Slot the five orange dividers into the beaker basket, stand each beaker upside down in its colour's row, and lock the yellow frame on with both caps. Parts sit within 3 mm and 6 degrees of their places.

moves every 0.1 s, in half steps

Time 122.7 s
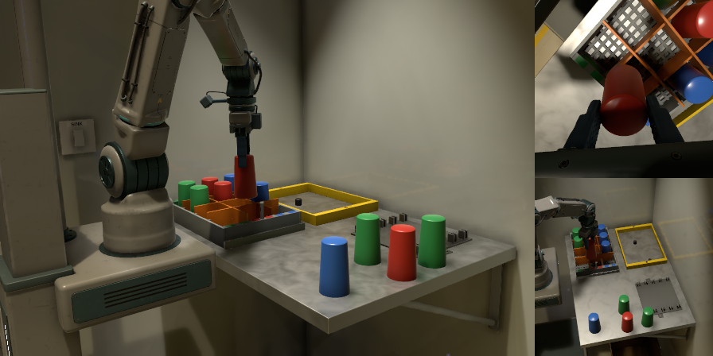C512 R483559563500600500509500600047e461460488

R473518576
R477522566
R484536549e519502559
R492552529e540512543
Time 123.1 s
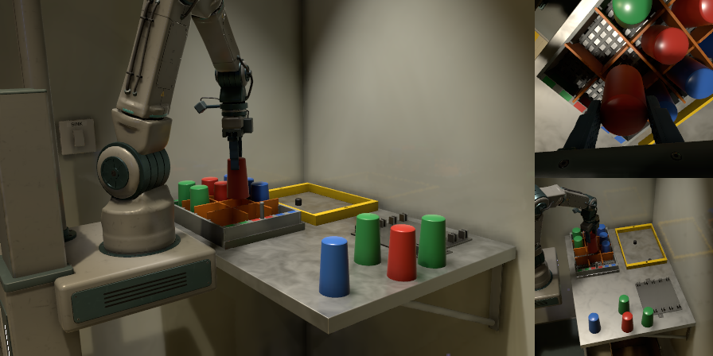C512 R477565577500600500509500600047e461458505

R497564510e549518534
R497568503
R499562502
R500550500
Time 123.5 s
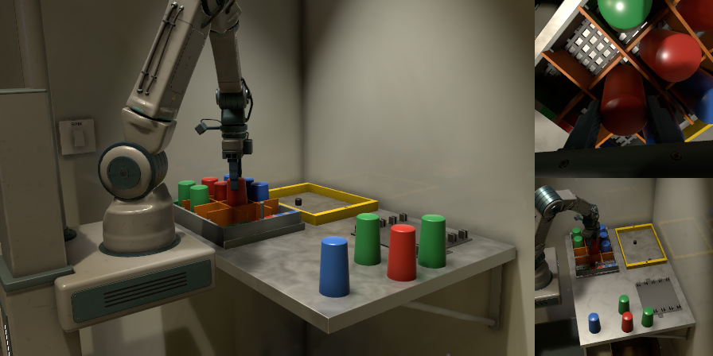C512 R477579579500600500509500600047e471462512

R500532500
hold
hold
R501500498500500500512
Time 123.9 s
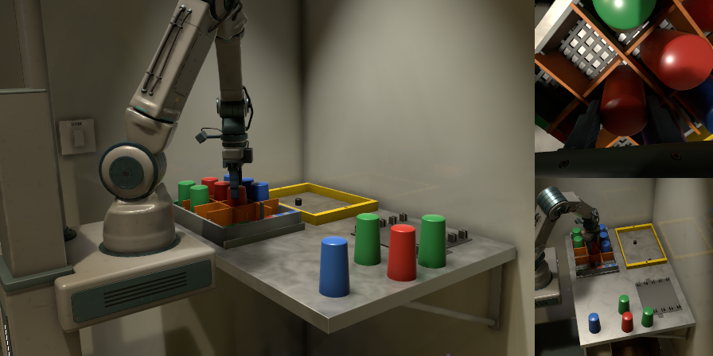C512 R477583579500600500509500600047e474463515

hold
hold
R499488502
R499470502
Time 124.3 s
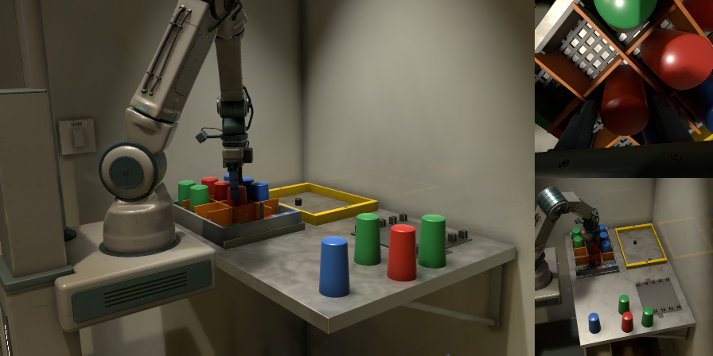C512 R477582579500600500508500600059e473463514

R507452495
R518440484
R539444464
R561460444500500500506
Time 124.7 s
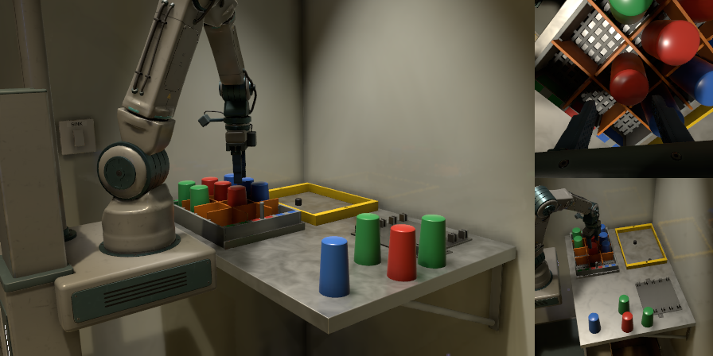C512 R481571575500600500509500600059e465459506

R576478430
R583490425
R583496425
R580498426
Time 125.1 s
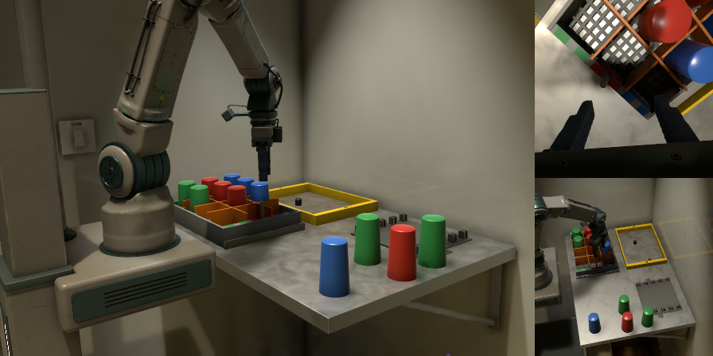C512 R498567560500600500509500600065e465460494

R580500426
R580502426
R581500424
R583500425
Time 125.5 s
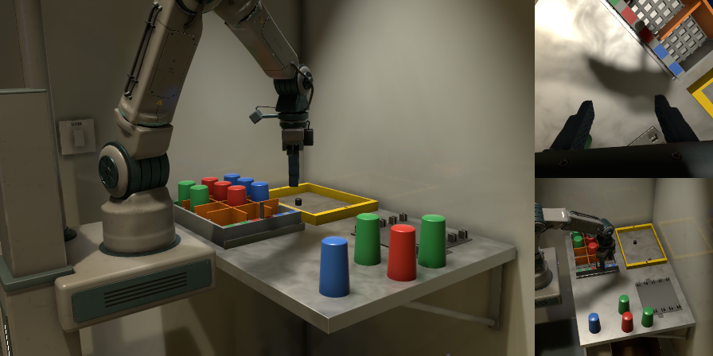C512 R515568544500600500509500600065e469463484

R582500427
R580500429
R580500426
R580500426
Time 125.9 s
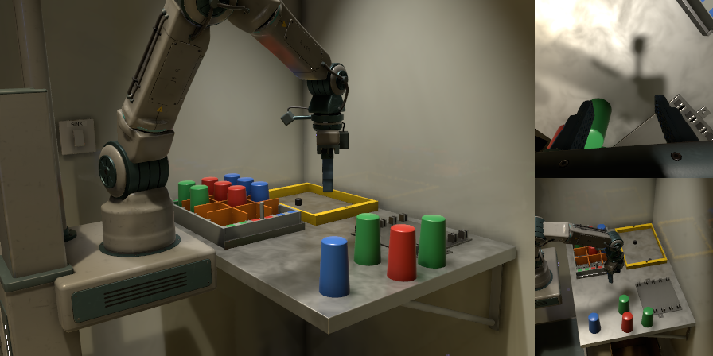C512 R533568528500600500509500600065e474469475

R579508427
R575518432
R558528447
R534532471
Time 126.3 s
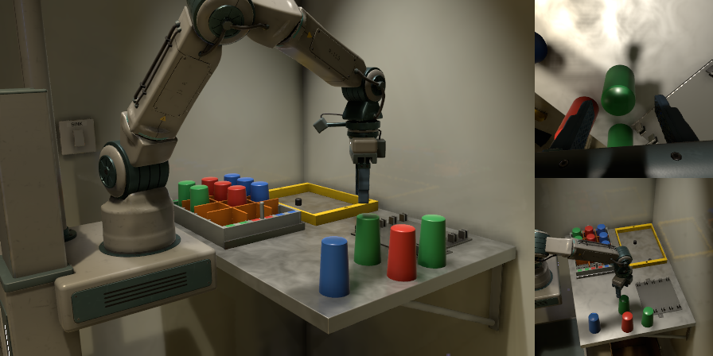C512 R548571514500600500509500600065e482477467

R513524490
R504510498
R501502498
hold
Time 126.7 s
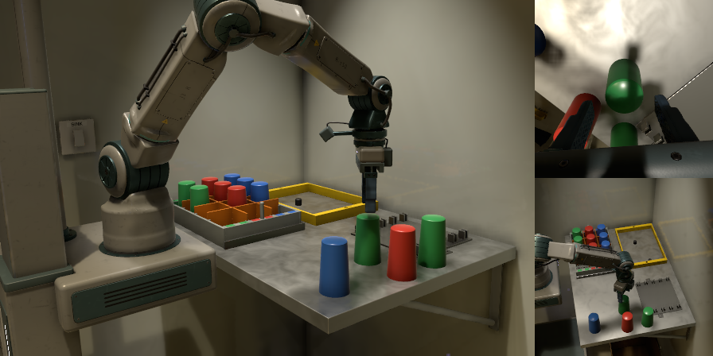C512 R550575513500600500509500600065e484479467

hold
R499506502
R499516502
R500530500
R500540500
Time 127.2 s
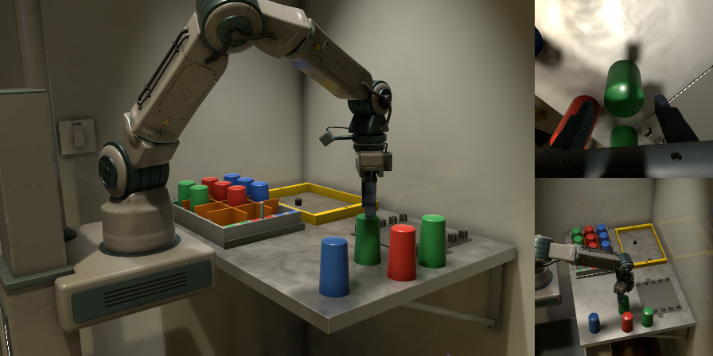C512 R550578513500600500509500600065e485480466

R500540500
R500532500
R500520500
hold
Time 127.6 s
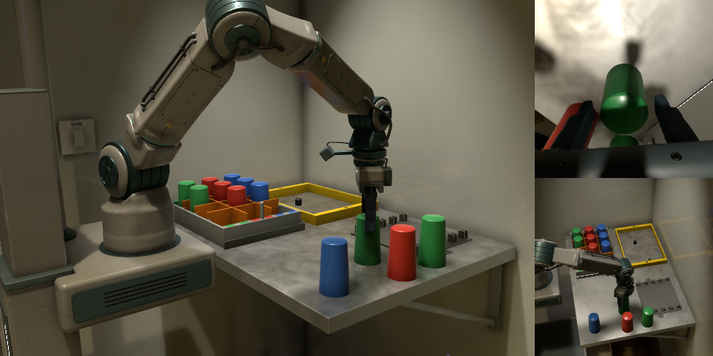C512 R550585513500600500509500600065e488483466

hold
R500500500500500500480
R500500500
hold
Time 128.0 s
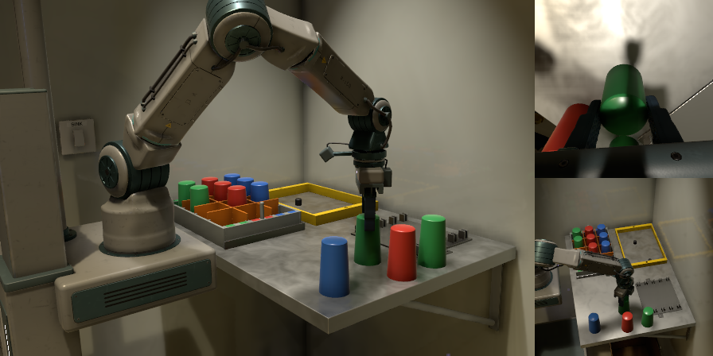C512 R550585513500600500509500600047e488483466

R500500500500500500497
R500494500
R500478500
R500458500500500500496
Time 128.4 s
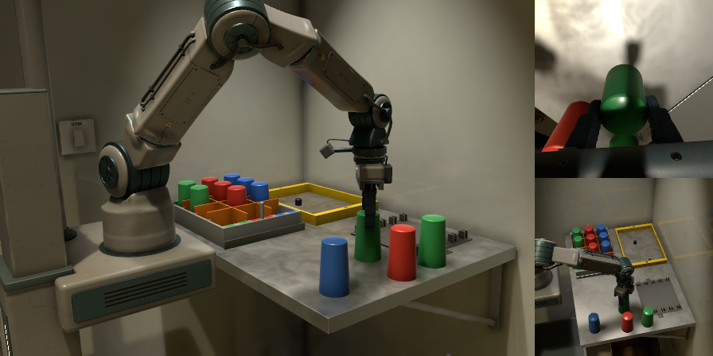C512 R550582513500600500509500600046e487483466

R500430500500500500508
R496410502
R481410511
R464424522
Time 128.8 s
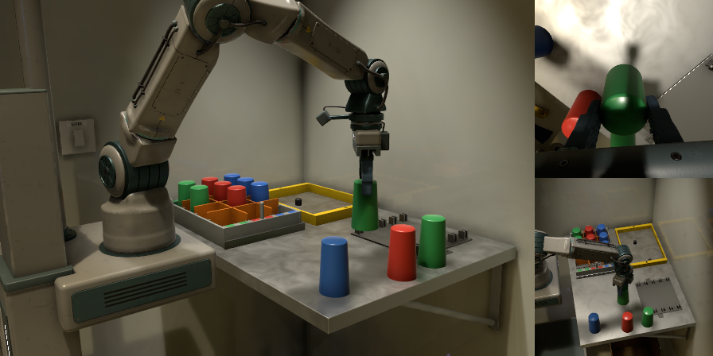C512 R548564514500600500509500600047e480476467

R440448539
R420468551
R411484557
R410492558
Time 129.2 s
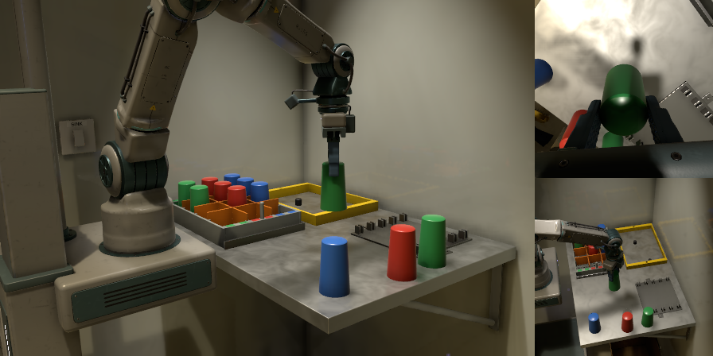C512 R531558525501600500509500600047e468466473

R408498560
R408500560
R407500559
R408500557e452480528
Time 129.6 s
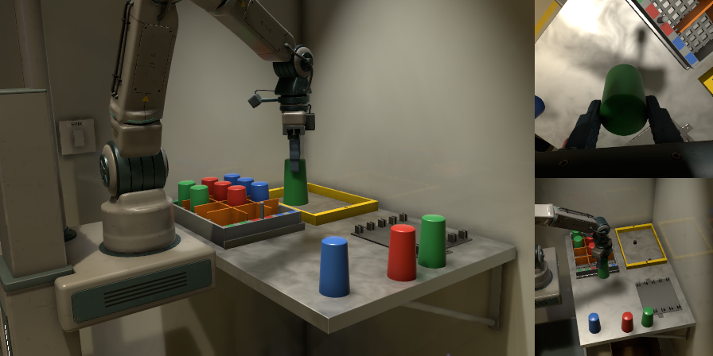C512 R511558537501600500509500600047e456459482

R410500558e461486517
R410500558e471492510
R411502557e479494507
R414502556e487496507
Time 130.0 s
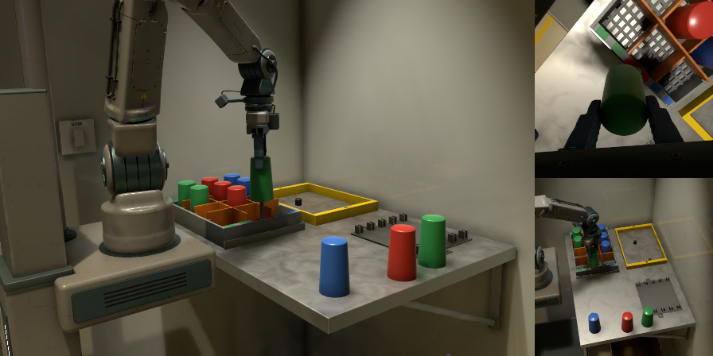C512 R492558550501600500509500600047e449457485

R415502555e490496512
R417506556e492494519
R419510553e492494527
R423512551e491492534
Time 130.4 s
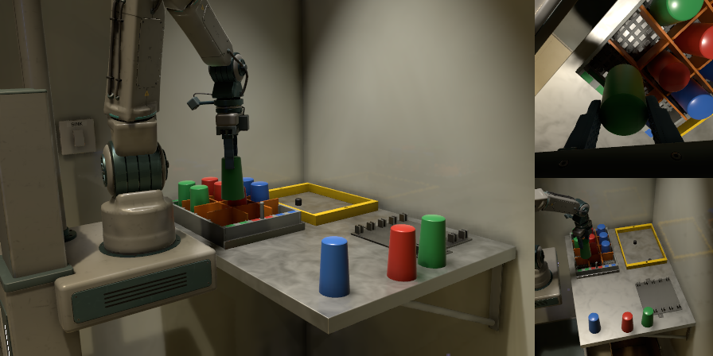C512 R474560561501600500509500600047e446456490

R428520548e487492541
R438530542e481490552
R460544527
R479556514
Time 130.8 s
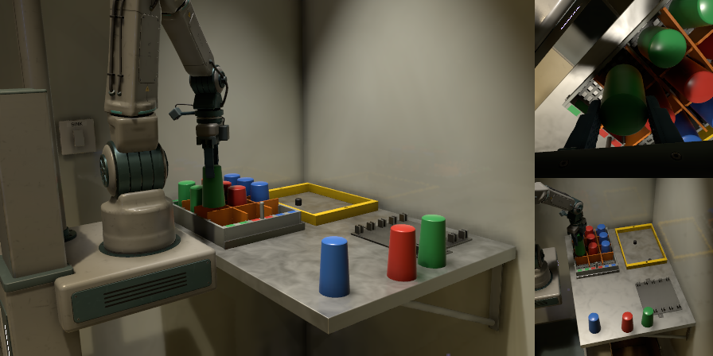C512 R463568568500600500509500600047e442454501

R493564505
R499566502
R500558500
R503542500
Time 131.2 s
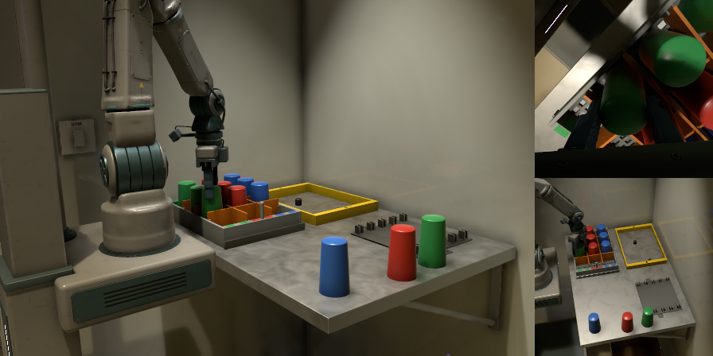C512 R462581569500600500508500600047e433454520

R503522500
R501506498
hold
hold
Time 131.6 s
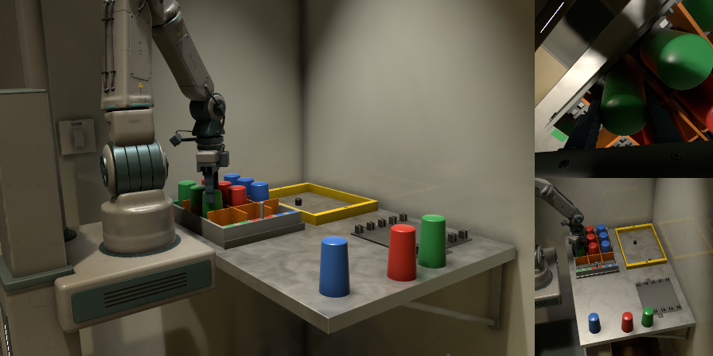C512 R462582569500600500508500600047e431455524

R500500500500500500513
hold
hold
hold
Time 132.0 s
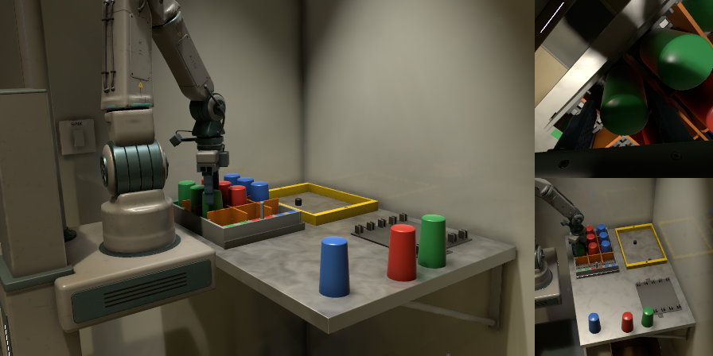C512 R462582569500600500509500600060e431455524

R500494500
R500478500
R503460497
R511444483500496503500
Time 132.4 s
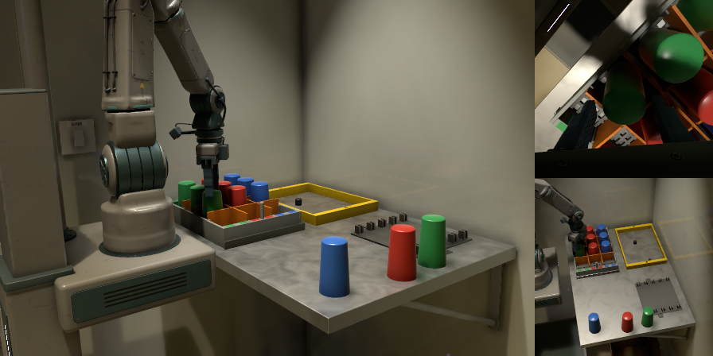C512 R462576568500600500508500600060e434454517

R523438468498492506500
R543452440499490507500e563510386
R557472420498488509505e554516392
R561486408498486509500e540520406
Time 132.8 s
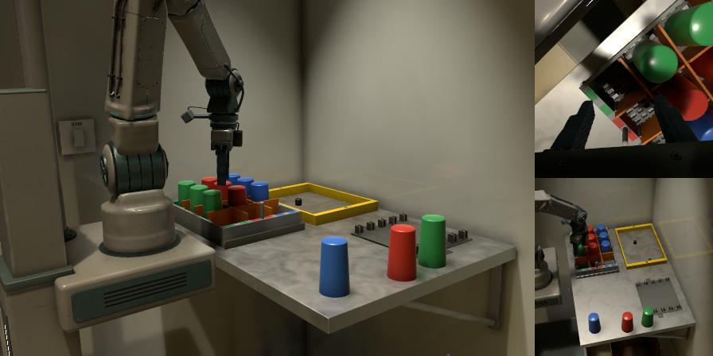C512 R472568554494600500500500600065e447455493

R564494408498486509500e525522420
R563500409497486510500e520522434
R564500408495484509500e516522441
R564500408497484507500e515522443
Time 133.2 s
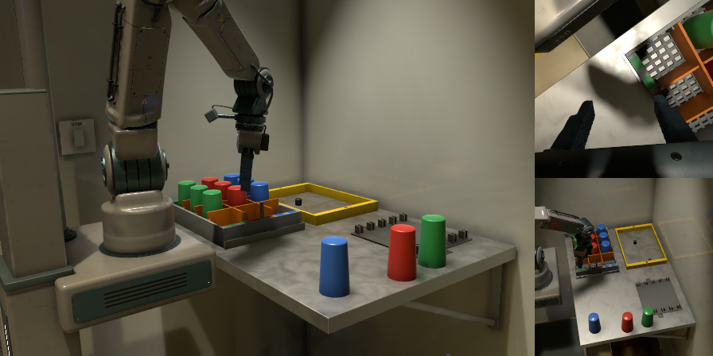C512 R486567535488599497489502599065e452460477

R564500408498486509500e515524446
R565500406498486509500e517526450
R565500406497486507500e519526454
R564500408497486507500e522528456
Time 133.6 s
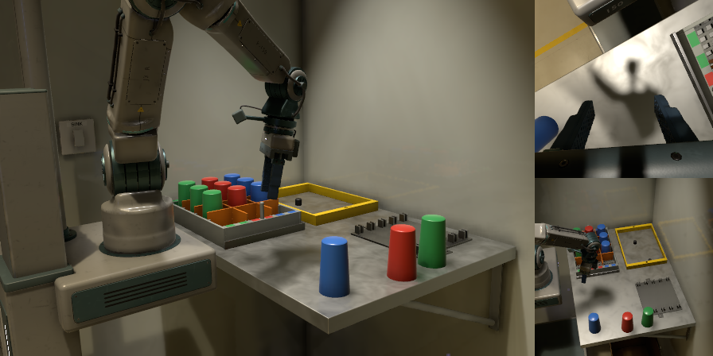C512 R500567515481598494479502598065e456466465

R564498408497486510500e524532458
R564498408497486510500e524534460
R564498408497486507500e527534463
R565500409497486507500
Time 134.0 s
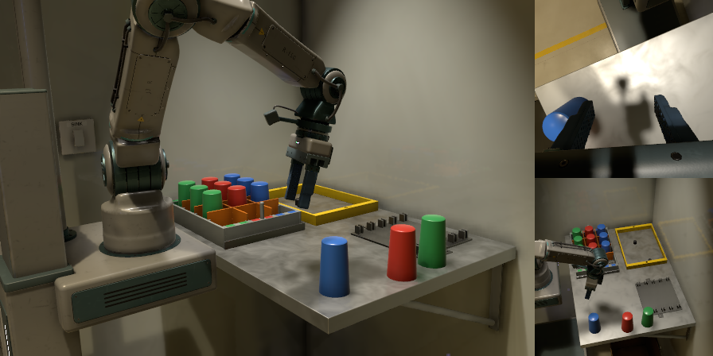C512 R513567495475596490469502595065e461474455

R565502409498486509500
R564512410498486509500
R557520420497486507500
R538528446498488506500
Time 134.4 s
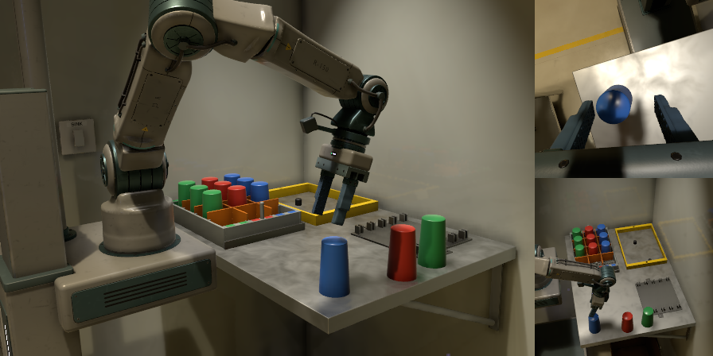C512 R526571477470594487460500592065e469483448

R521530473497492503500
R508518491
hold
hold
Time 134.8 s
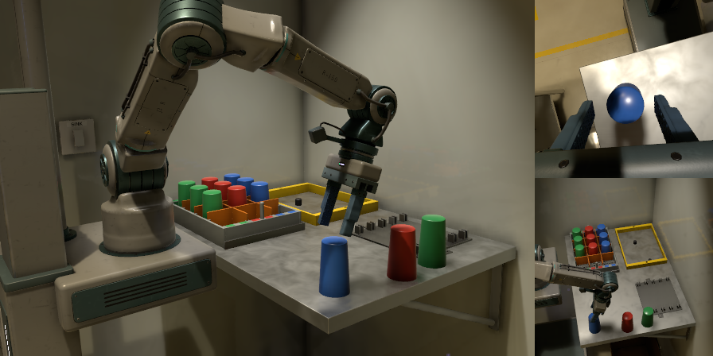C512 R528574475469594485458501591065e472486447

hold
R500502500
R500510500
R500522500
R502534501
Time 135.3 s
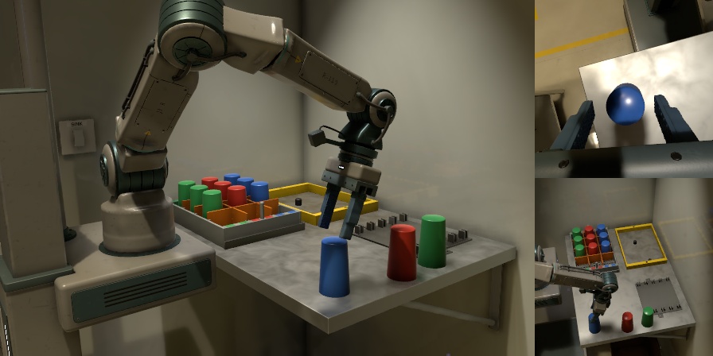C512 R527577475469594485458501591065e473487446

R502542501
R499538502
R500528500
R500514500
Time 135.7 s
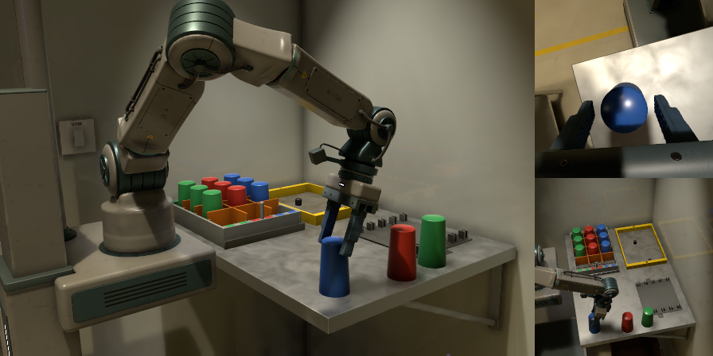C512 R528584475469594485458501591065e476490445

hold
R499500502
R499500502500500500480
R500500500
